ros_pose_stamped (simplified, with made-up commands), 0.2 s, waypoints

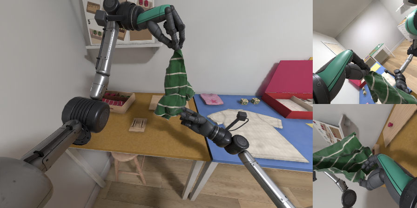R 498 17 216, -20 87 46, 88 36 -30, 34, tips 15 22 124, 24 71 125, 6 71 125, -10 40 66, -22 39 60. L 519 48 450, -2 -63 -77, 20 76 -62, 0, tips 14 -40 125, 23 -45 124, 5 -49 126, -10 -43 56, -22 -42 51. Base. Head 14 26. Camera 165 22 491, 78 22 -58, 24 -97 -4
right_pose: {position: {x: 0.4982, y: 0.0165, z: 0.2158}, orientation: {x: -0.390, y: -0.343, z: -0.408, w: 0.751}}
right_gripper: {position: 0.0337}
right_thumb: {thumb_x: 0.0152, thumb_y: 0.0225, thumb_z: 0.1241}
right_index: {index_x: 0.0238, index_y: 0.0713, index_z: 0.1252}
right_middle: {middle_x: 0.0065, middle_y: 0.0711, middle_z: 0.1250}
right_ring: {ring_x: -0.0101, ring_y: 0.0400, ring_z: 0.0660}
right_little: {little_x: -0.0217, little_y: 0.0389, little_z: 0.0595}
left_pose: {position: {x: 0.5193, y: 0.0478, z: 0.4504}, orientation: {x: 0.096, y: 0.937, z: -0.335, w: 0.024}}
left_gripper: {position: 0.0000}
left_thumb: {thumb_x: 0.0135, thumb_y: -0.0399, thumb_z: 0.1250}
left_index: {index_x: 0.0227, index_y: -0.0450, index_z: 0.1239}
left_middle: {middle_x: 0.0051, middle_y: -0.0491, middle_z: 0.1259}
left_ring: {ring_x: -0.0100, ring_y: -0.0426, ring_z: 0.0560}
left_little: {little_x: -0.0217, little_y: -0.0418, little_z: 0.0509}
base: {forward: 0.0000, left: 0.0000, turn_left: 0.000}
head: {pan: 0.245, tilt: 0.458}

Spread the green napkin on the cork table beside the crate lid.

right_pose: {position: {x: 0.4987, y: 0.0162, z: 0.2154}, orientation: {x: -0.390, y: -0.343, z: -0.408, w: 0.751}}
right_thumb: {thumb_x: 0.0154, thumb_y: 0.0224, thumb_z: 0.1241}
right_index: {index_x: 0.0238, index_y: 0.0714, index_z: 0.1252}
right_middle: {middle_x: 0.0065, middle_y: 0.0711, middle_z: 0.1249}
right_ring: {ring_x: -0.0102, ring_y: 0.0400, ring_z: 0.0660}
right_little: {little_x: -0.0211, little_y: 0.0390, little_z: 0.0588}
left_pose: {position: {x: 0.5193, y: 0.0476, z: 0.4504}, orientation: {x: 0.097, y: 0.937, z: -0.335, w: 0.024}}
left_thumb: {thumb_x: 0.0185, thumb_y: -0.0689, thumb_z: 0.1117}
left_index: {index_x: 0.0191, index_y: -0.0345, index_z: 0.1188}
left_middle: {middle_x: 0.0049, middle_y: -0.0355, middle_z: 0.1177}
left_ring: {ring_x: -0.0105, ring_y: -0.0423, ring_z: 0.0562}
left_little: {little_x: -0.0213, little_y: -0.0418, little_z: 0.0508}
base: {forward: 0.0001, left: 0.0000, turn_left: 0.000}
